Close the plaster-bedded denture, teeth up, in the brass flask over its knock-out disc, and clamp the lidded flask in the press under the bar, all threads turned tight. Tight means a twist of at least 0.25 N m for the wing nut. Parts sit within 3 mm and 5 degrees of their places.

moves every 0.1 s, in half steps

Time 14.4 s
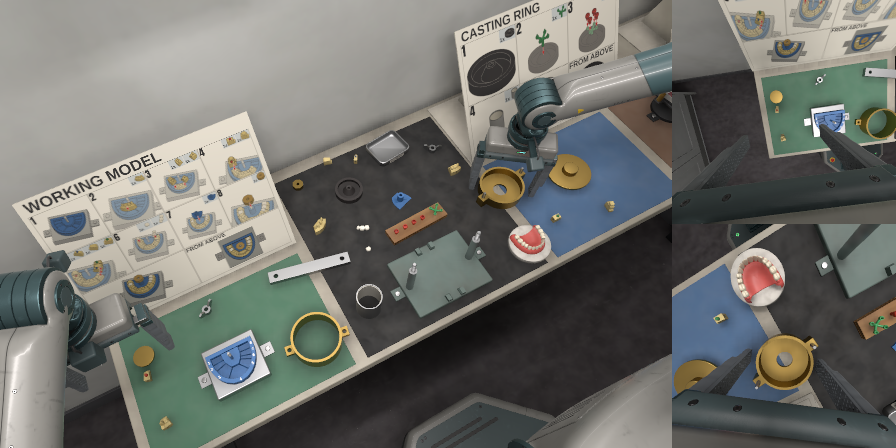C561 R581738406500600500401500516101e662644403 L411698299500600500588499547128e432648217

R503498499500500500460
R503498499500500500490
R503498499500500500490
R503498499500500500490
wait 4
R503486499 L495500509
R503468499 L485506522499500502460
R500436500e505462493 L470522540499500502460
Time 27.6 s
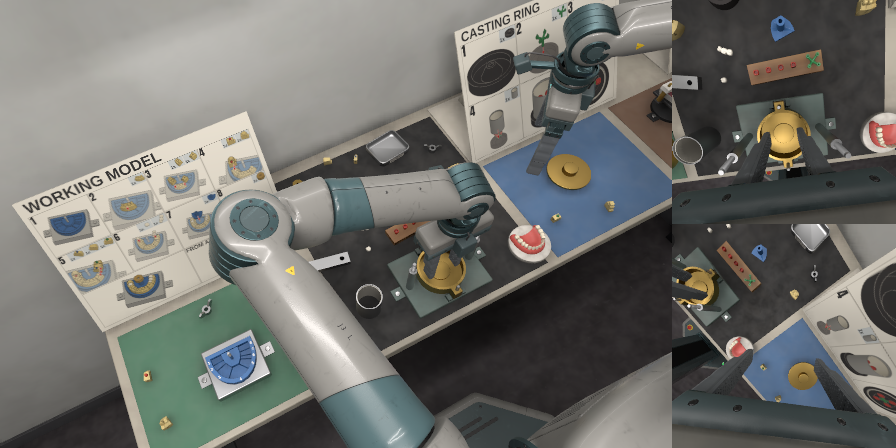C561 R590702407500600500530500596112e672615392 L543730356500600499588500547047e468640323

L499386497e501430481
R500498494500502500500 L494380493500498500500e498424473
R499498485500510500500 L481386488500494500500e489430463
R500498468500522500474 L461406474500488500500
R500498446502538501500 L434432459500480500500
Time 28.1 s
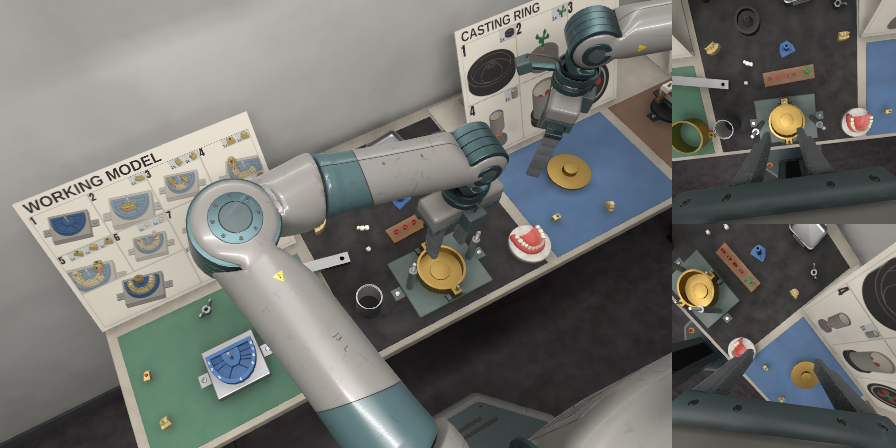C561 R590702405500600500535500594098e672615392 L540705354500600500586500550047e466625316

R499502425502554501500 L407458442500472500540
R499512403500570500500e489470489 L386484430500466500540
R499524392500576500500e484484498 L375498423500462500540
R500540395500576500500e479504509 L372504422497460501540
R501556408499568502500 L372508422497460501531
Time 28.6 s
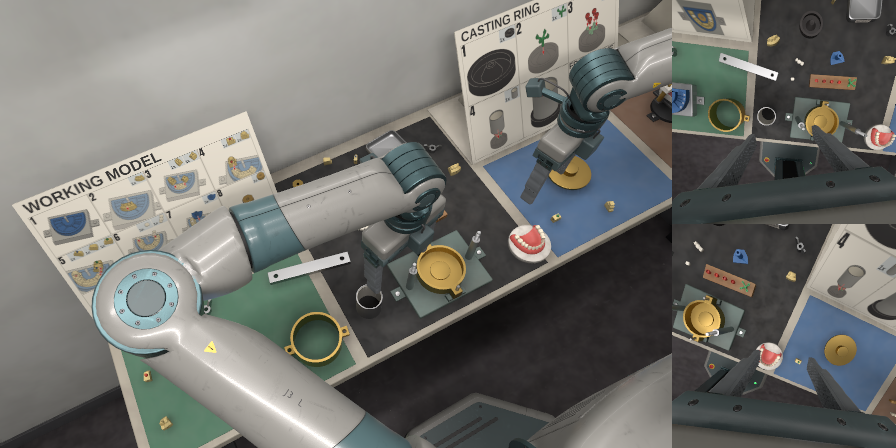C561 R590706385500600501576499565086e670611391 L516701340501600500571499571116e447624291

R502570428497554501500e470538527 L373516423499462502500e429528363
R501578447497540501500e472556534 L382528428499464502500e439534369
R500582466497524501500 L396540436499468502500
R501576481500514500500 L413554447499474502500
R501560492 L431570456499478502500
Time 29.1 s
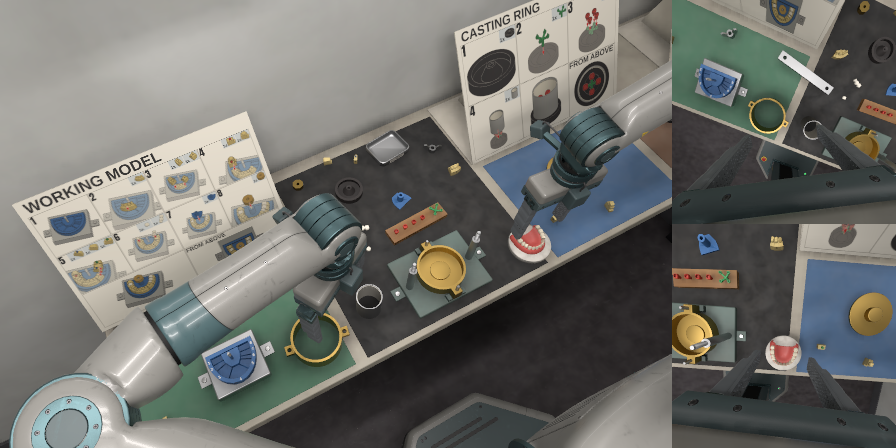C561 R590723374500600500592500540086e664621397 L491708325501600500550500587118e434632263

R501538496 L448580467499484502500
L466588476499490502500
R503504499 L482580486499494502500
L492564493e495530502
L499540497
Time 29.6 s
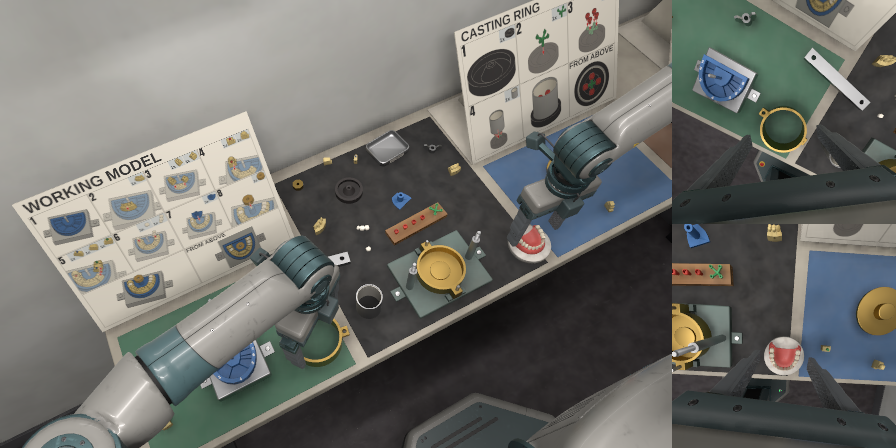C561 R590728373500600501592500539086e662624399 L483726320500600499542501591118e430644256

L501520498
hold
hold
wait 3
R502500501 L502498501
R504500501
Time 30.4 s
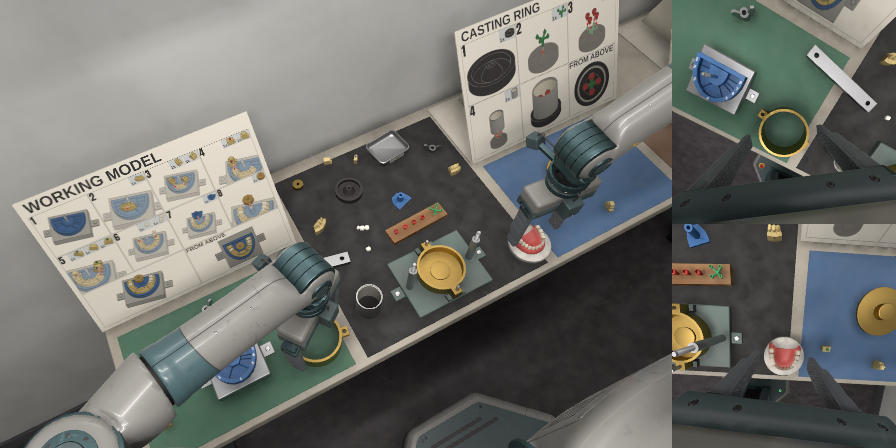C561 R590728374500600500592500539086e662624399 L483729320500600500542501591118e430644256

hold
L503498499
hold
L503498499
hold
R501502498
R501510498
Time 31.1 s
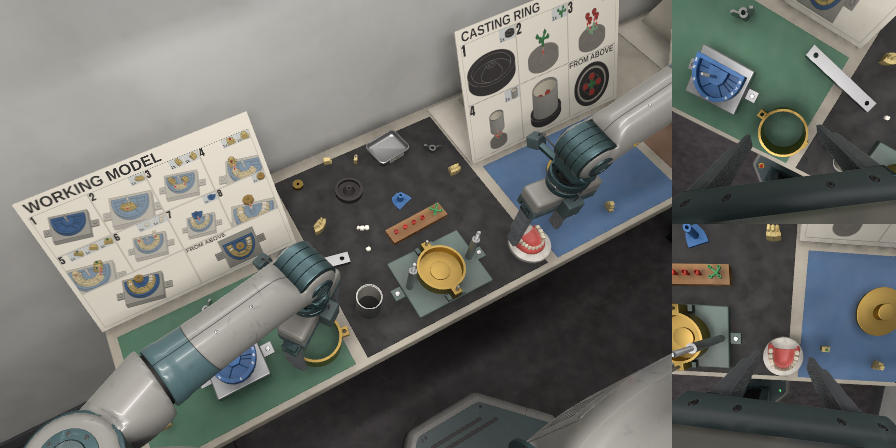C561 R590729374500600500592500539086e662624399 L483729321500600500542501591118e430644257

R501520496e500532511
R501528496499498502500e504544512
R503530497e502546511
R503524499
R501516498500500500500
